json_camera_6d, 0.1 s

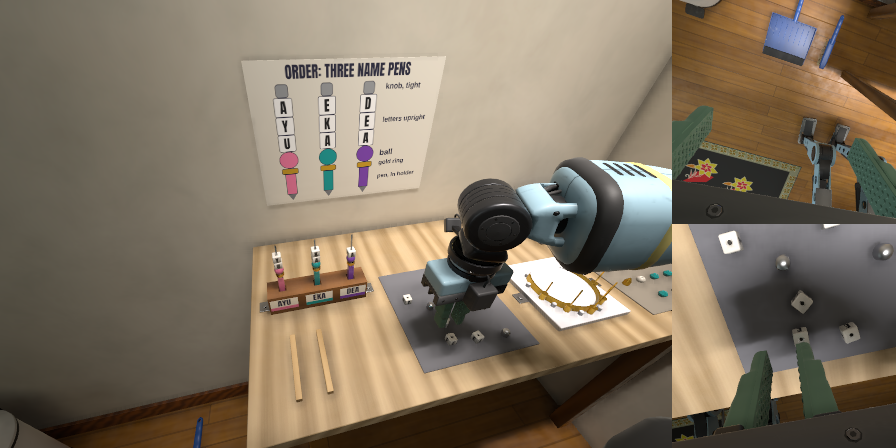R 191 157 452, 0 81 58, 98 -12 17, 21. L -471 103 232, 0 81 59, 95 -18 25, 110. Base. Head -18 36. Camera 465, 0 -81 -59
{"right": {"position": [0.191, 0.157, 0.452], "rotation": [-0.213, -0.570, 0.794, 0.977, -0.124, 0.174], "gripper": 0.021}, "left": {"position": [-0.471, 0.103, 0.232], "rotation": [-0.310, -0.561, 0.768, 0.951, -0.183, 0.250], "gripper": 0.110}, "base": [0.000, 0.000, 0.000], "head": [-0.315, 0.630]}

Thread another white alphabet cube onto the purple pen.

{"right": {"position": [0.206, 0.173, 0.458], "rotation": [-0.212, -0.569, 0.795, 0.977, -0.126, 0.171], "gripper": 0.021}, "left": {"position": [-0.471, 0.103, 0.232], "rotation": [-0.310, -0.561, 0.768, 0.951, -0.183, 0.250], "gripper": 0.110}, "base": [0.000, 0.000, 0.000], "head": [-0.314, 0.630]}
